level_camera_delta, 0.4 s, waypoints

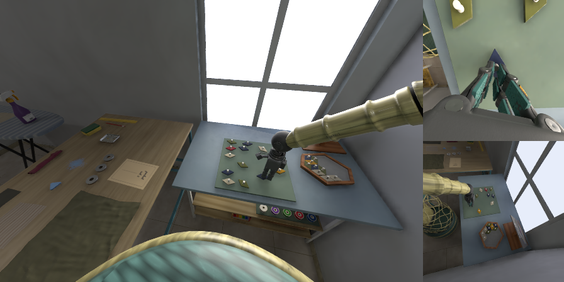R 287 618 430, -1 100 0, 50 0 87, 10. Camera 669, 0 67 75, 100 0 0

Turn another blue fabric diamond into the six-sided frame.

R550456506500486500490
